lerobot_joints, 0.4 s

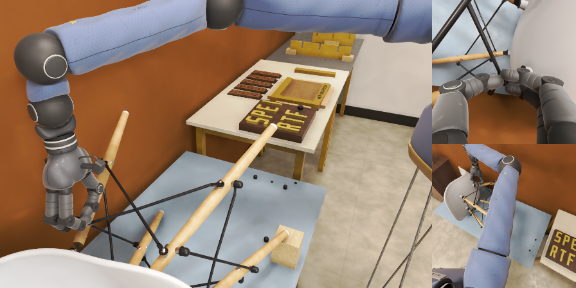R joints 93 15 -100 61 -80 15 68, 946 -43 357, -7 13 -99, 36 93 10, 0, tips 0 -12 159, 15 3 157, -15 13 162. Torso joints 755. Base. Camera 686 528 889, -5 -86 -51, -100 6 0
{"j1.pos": 92.9, "j2.pos": 15.2, "j3.pos": -100.0, "j4.pos": 61.3, "j5.pos": -80.0, "j6.pos": 14.5, "j7.pos": 67.7, "grip.pos": 0, "thumb_x.pos": 0.0, "thumb_y.pos": -11.9, "thumb_z.pos": 158.7, "index_x.pos": 15.2, "index_y.pos": 3.1, "index_z.pos": 157.5, "middle_x.pos": -15.2, "middle_y.pos": 12.7, "middle_z.pos": 161.7, "t1.pos": 755.3, "forward.pos": 0.0, "left.pos": 0.0, "turn_left.pos": 0.0}

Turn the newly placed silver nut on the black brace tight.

{"j1.pos": 91.2, "j2.pos": 17.1, "j3.pos": -96.1, "j4.pos": 64.7, "j5.pos": -79.2, "j6.pos": 9.2, "j7.pos": 92.6, "grip.pos": 0, "thumb_x.pos": 0.0, "thumb_y.pos": -13.0, "thumb_z.pos": 158.9, "index_x.pos": 15.2, "index_y.pos": 4.1, "index_z.pos": 157.5, "middle_x.pos": -15.2, "middle_y.pos": 13.6, "middle_z.pos": 161.8, "t1.pos": 755.7, "forward.pos": 0.0, "left.pos": -0.1, "turn_left.pos": 0.0}
